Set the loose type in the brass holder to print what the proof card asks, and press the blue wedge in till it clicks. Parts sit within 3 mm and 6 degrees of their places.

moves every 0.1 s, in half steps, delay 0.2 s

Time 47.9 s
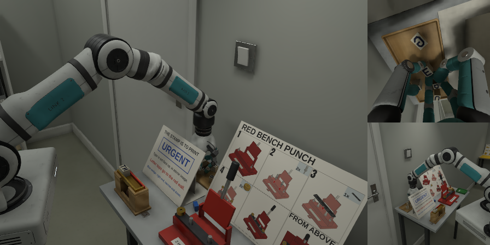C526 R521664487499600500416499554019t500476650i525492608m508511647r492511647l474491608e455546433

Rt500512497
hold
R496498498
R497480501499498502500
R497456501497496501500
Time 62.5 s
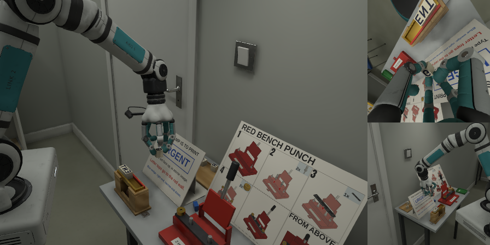C526 R482629459508595471589506545020t500477652i525492608m508513648r491513648l474491608e421511414

R439538474501486507500
R459528480500490504500
R479514489
hold
hold
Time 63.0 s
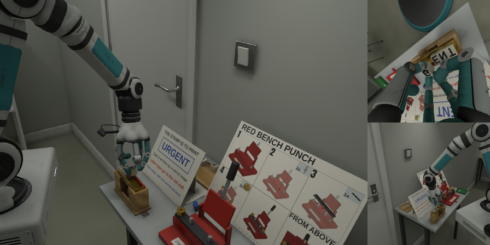C526 R464640451506596472581512558020t500477652i525492608m508513648r491513648l474491608e415508412

R501506498498502504500
R501514498497502505500
R502514501498502504500
R502508501
R504504500
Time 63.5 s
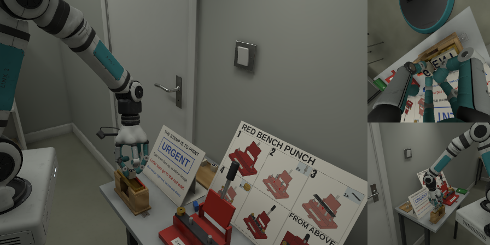C526 R463642450504596471580515558020t500477652i525492608m508513648r491513648l474491608e417509413

R503504499501500498500
R498504499507500490500
R495504497515500481500
R491502495517500477500
R490500497516498479500
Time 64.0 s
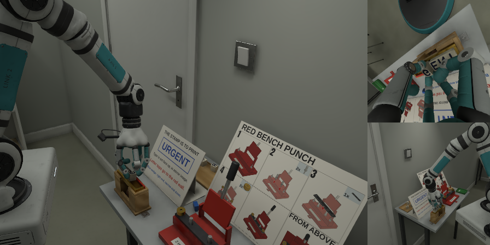C526 R463645451505596471581513558019t500476652i525492608m508511648r491512648l474491608e418509414

R491498500510498485500
R495498502
hold
R497498501
R497498501
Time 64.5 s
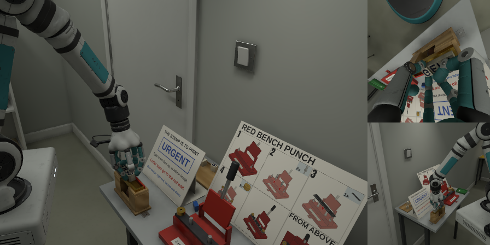C526 R461645451519596482581495559019t500476652i525492608m507512648r491512648l474491608e412506409

hold
hold
Rt500494499m503504500r497504500
hold
Rt500494499r497504500
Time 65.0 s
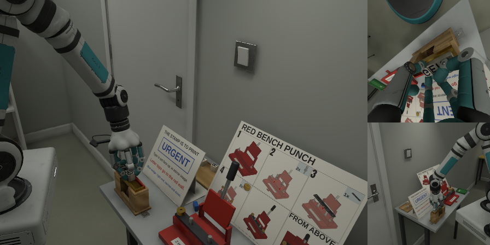C526 R461645451519596482581495559019t500476652i525492608m507512648r491512648l474491608e412506409

Rt500494498m503503500r498503500
Rt500494498
Rt500494498
Rt500496498m501500499r500500499
Rt500499498
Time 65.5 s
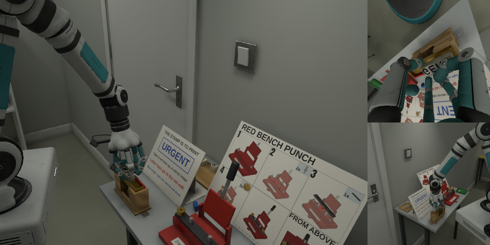C526 R461645451519596482581495559031t500469650i525492608m510516648r488516648l474491608e412506409

hold
Rt500501499
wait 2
R501496498
R503492499502502501500
R509478505504504502500
R519464511504508500500
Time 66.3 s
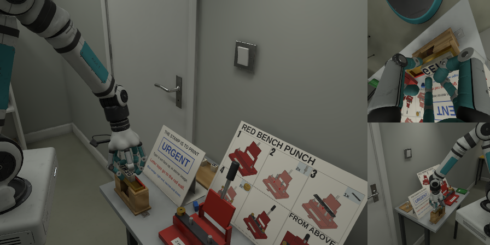C526 R461645451519596482581495559034t500465647i525492608m512516647r488516647l474491608e412506409

R543456521508516502500
R562454532513526505500
R575454538517532507500
R580452541517534507500
R582452542517534507500
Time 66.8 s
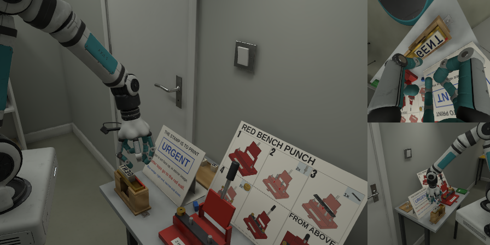C526 R470636457515598486588493547034t500465647i525492608m512516647r488516647l474491608e413506407

R581454544515534506500
R583456545514536508500
R584462546513536509500
R587474545512536511500
R586488547509536512500
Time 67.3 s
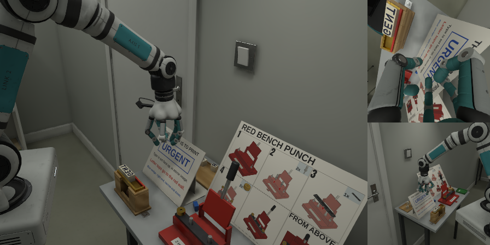C526 R492623469505600497599496515034t500465647i525492608m512516647r488516647l474491608e424510411

R584510546507536508500
R583532545505536503500
R577550539505534496500
R568562535507534490500
R555574525514534483500
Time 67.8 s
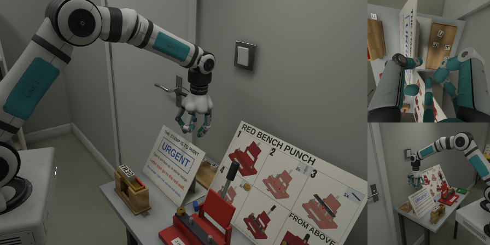C526 R514622482496600504599505484034t500465647i525492608m512516647r488516647l474491608e443525422

R542584514519536474500
R526588503525536470500
R512584495528536470500
R500566487526530473500
R492546486523520478500
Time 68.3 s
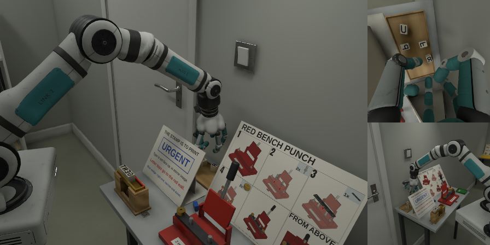C526 R531645490515597517586495449034t500465647i525492608m512516647r488516647l474491608e450534426

R492522489514510487500
hold
hold
hold
hold
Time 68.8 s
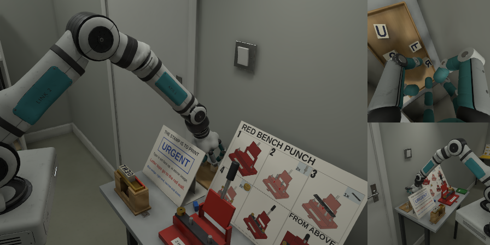C526 R532656488533590527575492434034t500465647i525492608m512516647r488516647l474491608e449532425

hold
R497496496
hold
R496498498
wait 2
R507508504500502500500
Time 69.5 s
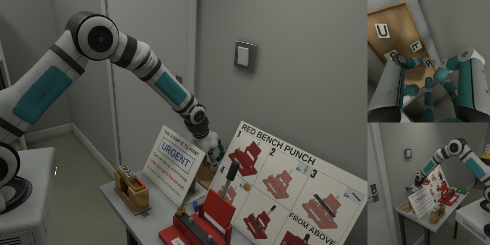C526 R531656488533590527575492434034t500465647i525492608m512516647r488516647l474491608e449532425

R513520509
R515528510502504501500
R513526509
R507526504501502498500
R502524501
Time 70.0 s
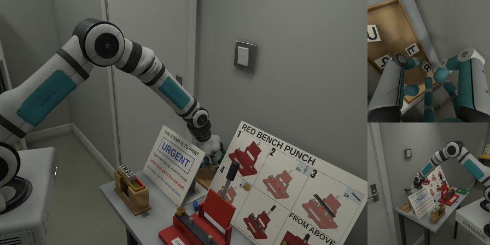C526 R534661490533590527574493433034t500465647i525492608m512516647r488516647l474491608e451536427

R500514500
hold
R499496497
hold
hold
hold
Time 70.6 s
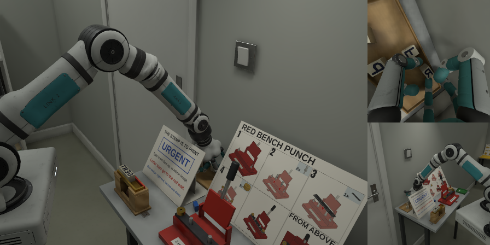C526 R535665491534590527573492432034t500465647i525492608m512516647r488516647l474491608e453539429

Rt500506502m497496500r503496500
Rt500509501
Rt500509500m497496500r503496500
Rt500509500m496495499r504495499
Rt500509500m496494498r504495498
Rt500509500m496494498r504494498
Rt500509499m495493496r505494497
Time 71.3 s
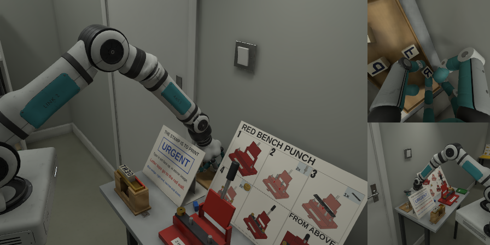C526 R535665491534590527573492432022t500474648i525492608m509512647r491512647l474491608e453539429

Rt500509499r504493497
Rt500511498m496493496
hold
hold
R497480496496494498500
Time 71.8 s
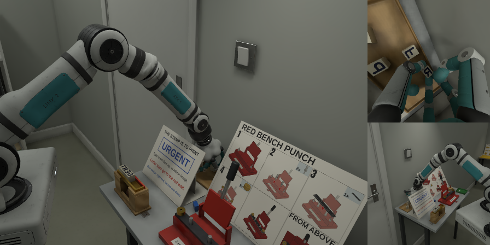C526 R535665491534590527573492432018t500476652i525492608m508512647r493511647l474491608e453539429

R497456496490484497500
R493432496479464493500
R486418492467442489500
R481412492460428490500
R480414491457422490500
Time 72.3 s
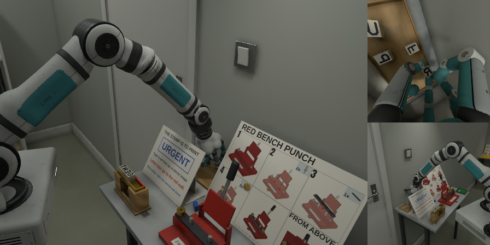C526 R534657490533591524582485445018t500476652i525492608m508512647r493511647l474491608e450535427

R477418488457420490500
R473424483459420491500
R468430480460418494500
R461436476460418494500
R454442472462418495500
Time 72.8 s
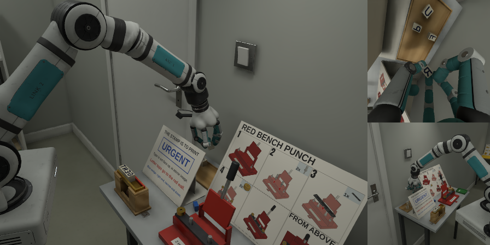C526 R528634487529595511593469521018t500476652i525492608m508512647r493511647l474491608e441525423

R448448470462418495500
R446456466463418493500
R443466462463418496500
R440478460462420498500
R436488458462420500500
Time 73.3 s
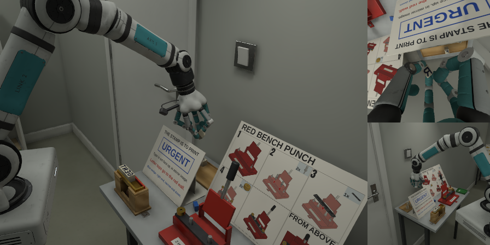C526 R516620480532595499545486588018t500476652i525492608m508512647r493511647l474491608e429515417

R434500457461420501500
R435510456461420504500
R436520458460420506500
R436526458460420506500
R436532458461420509500
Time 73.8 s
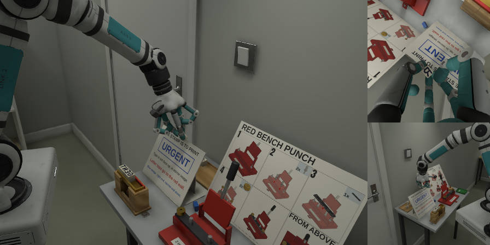C526 R499618469535593491470520593018t500476652i525492608m508512647r493511647l474491608e417508409

R434534457461420509500
R435534456460422510500
R436534458459422512500
R438538459459422512500
R438538459459424512500
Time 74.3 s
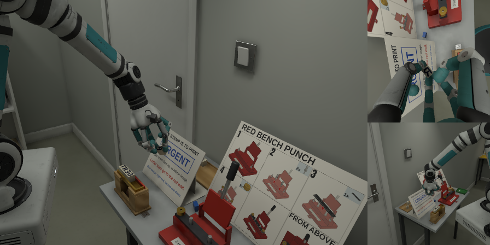C526 R483626458538591485419540542018t500476652i525492608m508512647r493511647l474491608e410505404

R440536460460428515500
R447534464463432514500
R461532472471448512500
R472526480482466508500
R485514490491482504500
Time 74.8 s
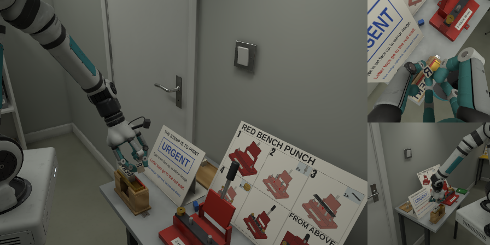C526 R465637447541589478415528456018t500476652i525492608m508512647r493511647l474491608e406504403

hold
hold
hold
hold
hold
R501500498
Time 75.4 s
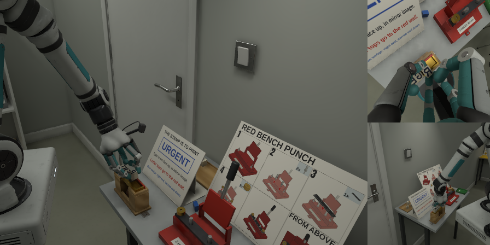C526 R461641445541588477423520440018t500476652i525492608m508512647r493511647l474491608e406504405

hold
R501500498
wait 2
R499506497
R497512496500498500500
R496510495
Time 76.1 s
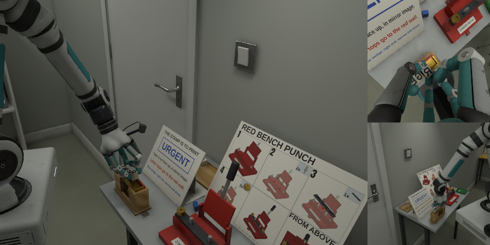C526 R462641445541588477422520440018t500476652i525492608m508512647r493511647l474491608e406505405

R496506495
R496506495
R497506496499500502500
R501506498494500511500
R504508500488500518500
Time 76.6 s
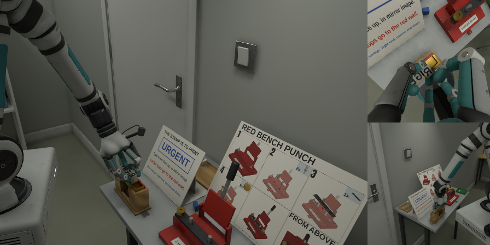C526 R461644444541588477423520439018t500476652i525492608m508511647r493511647l474491608e407505407

R507506504484500521500
R506502506484500521500
R502500505491500513500
R498500504
R496500503
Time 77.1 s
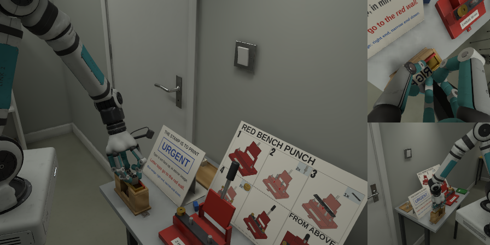C526 R462645445527591467421500438018t500476652i525492608m508511647r493511647l475492607e412508413

R496500503
hold
hold
hold
Rt500494499m503504500r497504500l499500500
hold
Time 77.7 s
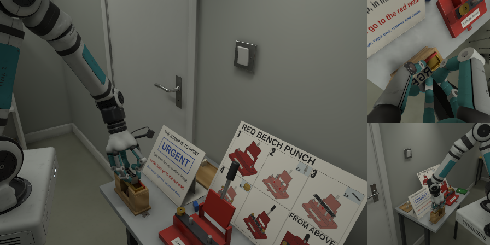C526 R461645446526591467421500438018t500476652i525492608m508511647r493511647l476491607e412508414

Rt500494499m503504500
Rt500494499m503504500r497504500l500500501
Rt500494498r496504500
Rt500491499m501501500r496504501
Rt500489500r496504502
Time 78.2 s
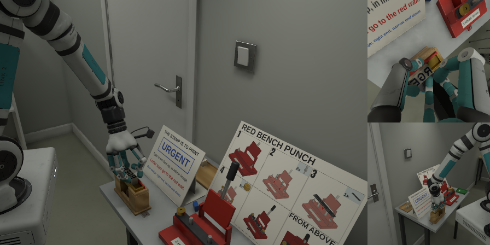C526 R461645446526591467421500438030t500468651i525492608m511516647r491515647l476492606e412508414

Rt500486501r500500501
Rt500486500
Rt500486500r502498500
Rt500488499
Rr501499500
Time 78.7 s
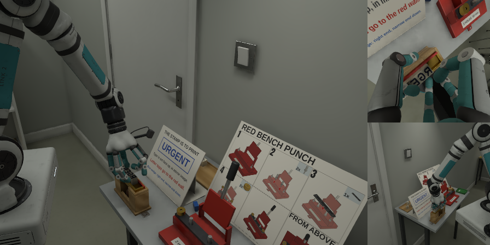C526 R461645446526591467421500438044t500452651i525492608m512516647r488518648l476492607e412508414

R501496498500502500500
R505478503503508499500
R515460510508518498500t500502499r500500499
R532450529516536495500t500506499
R552448551522552494500
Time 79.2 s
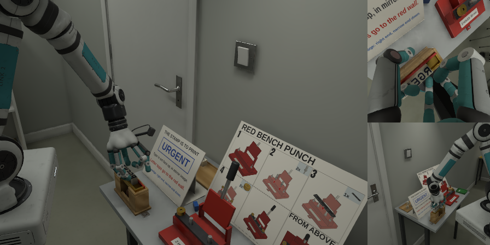C526 R462644447525591467420500440050t500440650i525492608m512516647r489516648l476492607e412508412

R561452567524560493500t500506499r499500500
R565456574524564493500t500505498r499500500
R566456575524566493500
R567456573523566492500t500502499
R567458573522566494500
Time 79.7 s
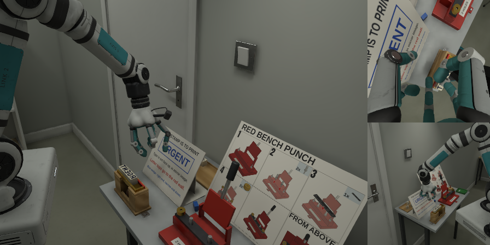C526 R477630464516596476401514492045t500449647i525492608m512516647r489516647l476492607e416509413

R568462576521566495500t500501500
R569470578520568497500
R567480577518568496500
R565506577516570495500
R564530576515570494500
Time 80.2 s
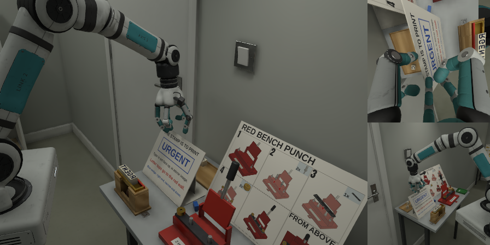C526 R496620486508599487418514556044t500451647i525492608m512516647r489516647l476492607e427516422

R559550571513568493500
R551562566513564493500
R533578552510552499500
R512592536508536507500
R490596518504504518500
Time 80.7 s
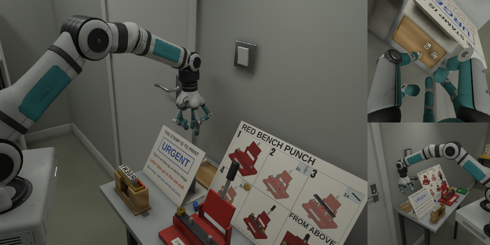C526 R512632506506600494468508595044t500451647i525492608m512516647r489516647l476492607e442535437

R475588500501476528500
R473570492499472527500
R480548491500480521500
R487524495503488511500
R495506497503496504500
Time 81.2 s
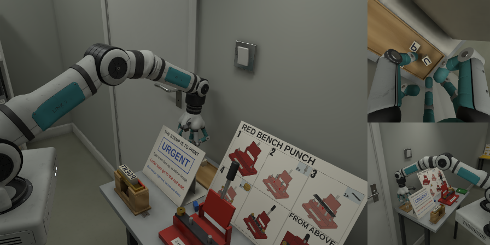C526 R508655509487599493463501593044t500451647i525492608m512516647r489516647l476492607e451553444

hold
hold
Rt500511500
hold
Rt500512500
Rt500509500
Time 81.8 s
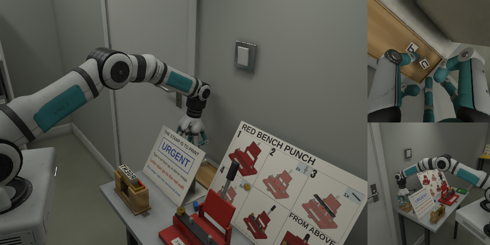C526 R507657509484598494460499592043t500451647i525492608m512516647r489516647l476492607e452556444

hold
hold
hold
hold
hold
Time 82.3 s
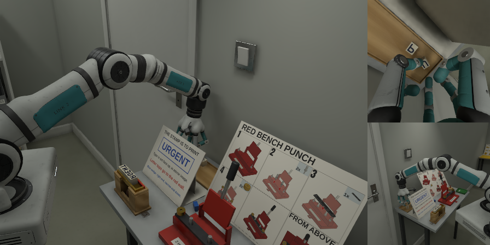C526 R507657509484598494460499592032t500468647i525492608m512516647r489516647l476492607e452556444

hold
hold
R497496496
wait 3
R499514497500504500500
R499528497500508500500
R500532496
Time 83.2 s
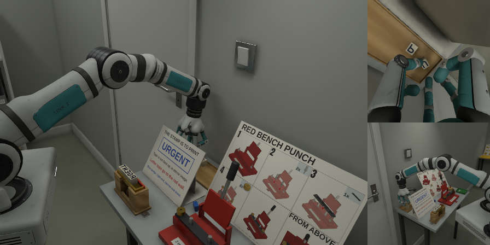C526 R507657509484598494461499592032t500468647i525492608m512516647r489516647l476492607e452556444

R499526497
R499516497
hold
hold
hold
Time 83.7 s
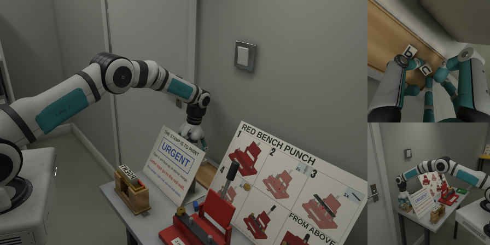C526 R507664508483598494464499593032t500468647i525492608m512516647r489516647l476492607e453560445

Rt500507502m497496500r503496500
Rt500509500
Rt500509500m497496500r503496500
Rt500510499m496494498r504494498
Rt500509499m496494498r504493497
Rt500509499m496493497r504493497
Rt500509499
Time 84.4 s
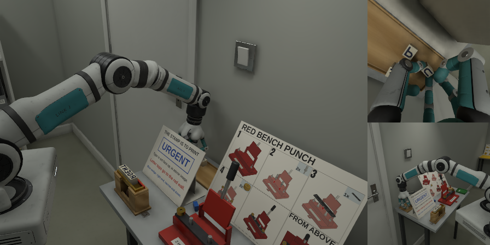C526 R507664508483598494464499593021t500476648i525492608m509513648r491513647l476492607e453560445

Rt500509499
Rt500511498
Rt500512496
hold
hold
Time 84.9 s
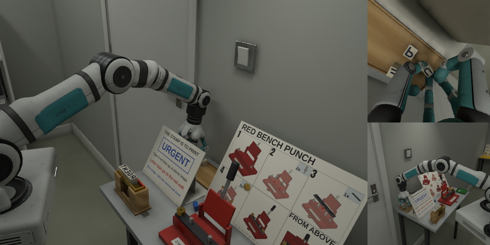C526 R507664508483598494464499593019t500477651i525492608m509513648r492512648l476492607e453560445

R499490497503490499500
R503476495504480497500
R507458490499478493500
R511444488495486488500
R516432488492512485500
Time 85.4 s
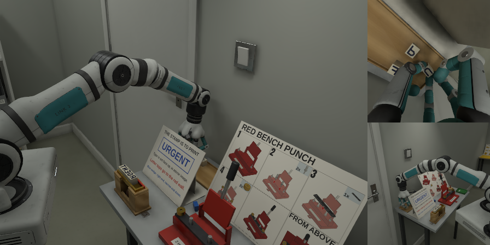C526 R508663508484599494459499591019t500478651i525492608m508513648r492513648l476492607e453558445

R522422489493538480500
R526414487499552477500
R522410480505554478500
R505412466507546483500
R483418452503538490500
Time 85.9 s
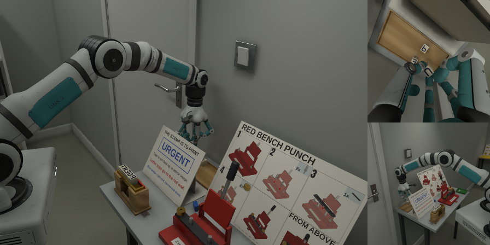C526 R514643505499600491475509596019t500478651i525492608m508513648r492513648l476492607e448546441

R468422446502532496500
R461428442502530501500
R456440435502530501500
R450454429504532500500
R445478425507534499500
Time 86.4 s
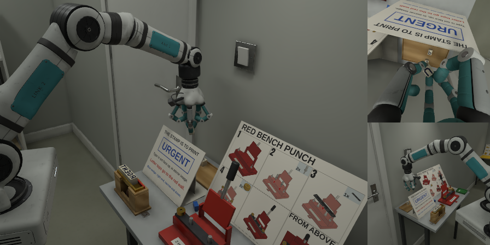C526 R511624495505600494509506599019t500478651i525492608m508513648r492513648l476492607e438526429

R442504423511534501500
R441522425512532502500
R441530425512530502500
R442534427511528504500
R442536427513528505500
